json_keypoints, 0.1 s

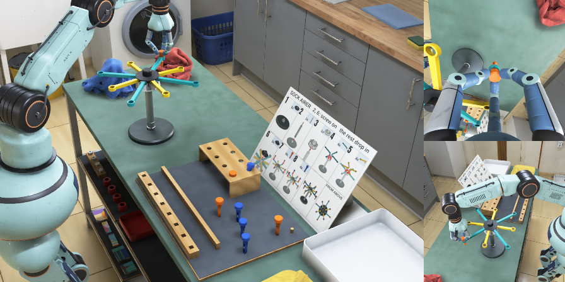R 560 341 257, -3 -1 -100, 99 -16 -3, 18, tips 0 -18 146, 16 10 146, -13 8 147. Base. Camera -159 -1459 1158, 38 73 -56, 89 -46 0
{"arm": {"points": [563.3, 341.8, 376.6, 541.1, 343.6, 257.2, 578.8, 337.4, 256.2], "thumb": [0.0, -17.5, 145.8], "index": [15.7, 9.7, 145.6], "middle": [-13.3, 7.7, 146.6]}, "base": [0.0, 0.0, 0.000]}

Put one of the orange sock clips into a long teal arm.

{"arm": {"points": [563.2, 341.7, 370.6, 548.3, 342.5, 251.0, 571.6, 338.6, 250.4], "thumb": [0.0, -7.8, 141.1], "index": [3.3, 2.2, 138.8], "middle": [-1.0, 0.6, 140.3]}, "base": [0.0, 0.1, 0.000]}
